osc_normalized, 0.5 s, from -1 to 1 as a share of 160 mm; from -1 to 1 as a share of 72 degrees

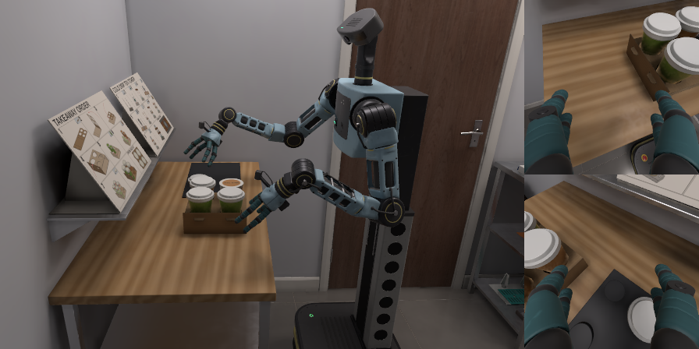R 651 -199 163, 55 45 -71, 63 -78 -1, 112, tips 18 -66 131, 19 66 131, -19 66 131, -19 -66 131. L 449 292 150, 67 -24 -71, -34 -94 0, 112, tips 19 66 131, 19 -66 131, -19 -66 131, -19 66 131. Base. Camera 488 1390 717, -6 -93 -37, -100 6 2

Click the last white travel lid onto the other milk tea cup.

[0.087, -0.427, -0.445, -0.005, -0.001, -0.029, -1.00, 0.000, 0.000, 0.000, 0.000, 0.000, 0.000, 0.000, 0.000, 0.000, 0.000, 0.000, 0.000, 0.000, -0.002, 0.000, 0.000, 0.000, 0.000, -1.00, 0.000, 0.000, 0.000, 0.000, 0.000, 0.000, 0.000, 0.000, 0.000, 0.000, 0.000, 0.000, 0.000, 0.000, 0.000]
